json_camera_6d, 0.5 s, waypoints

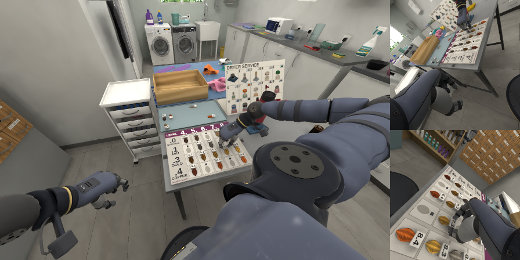R 152 80 648, -1 70 72, -98 14 -15, 9, tips 15 31 124, 15 65 125, 6 45 63, -10 42 56, -22 42 51. L -243 209 414, 2 66 75, -48 66 -57, 18, tips 15 -23 124, 15 -70 125, 6 -44 75, -10 -40 66, -22 -39 59. Base. Head -43 46. Camera 553, 0 -69 -72
{"right": {"position": [0.152, 0.080, 0.648], "rotation": [0.205, 0.704, -0.680, -0.979, 0.142, -0.147], "gripper": 0.009, "thumb": [0.015, 0.031, 0.124], "index": [0.015, 0.065, 0.125], "middle": [0.006, 0.045, 0.063], "ring": [-0.010, 0.042, 0.056], "little": [-0.022, 0.042, 0.051]}, "left": {"position": [-0.243, 0.209, 0.414], "rotation": [0.875, 0.354, -0.330, -0.483, 0.664, -0.570], "gripper": 0.018, "thumb": [0.015, -0.023, 0.124], "index": [0.015, -0.070, 0.125], "middle": [0.006, -0.044, 0.075], "ring": [-0.010, -0.040, 0.066], "little": [-0.022, -0.039, 0.059]}, "base": [0.000, 0.000, 0.000], "head": [-0.753, 0.805]}

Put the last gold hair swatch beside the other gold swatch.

{"right": {"position": [0.152, 0.082, 0.650], "rotation": [0.205, 0.704, -0.680, -0.979, 0.143, -0.148], "gripper": 0.015, "thumb": [0.015, 0.027, 0.124], "index": [0.015, 0.070, 0.125], "middle": [0.006, 0.045, 0.063], "ring": [-0.010, 0.041, 0.056], "little": [-0.022, 0.042, 0.051]}, "left": {"position": [-0.243, 0.209, 0.414], "rotation": [0.875, 0.353, -0.330, -0.483, 0.664, -0.570], "gripper": 0.018, "thumb": [0.015, -0.024, 0.124], "index": [0.015, -0.070, 0.125], "middle": [0.006, -0.043, 0.074], "ring": [-0.010, -0.040, 0.066], "little": [-0.021, -0.039, 0.060]}, "base": [0.000, 0.000, 0.000], "head": [-0.753, 0.805]}
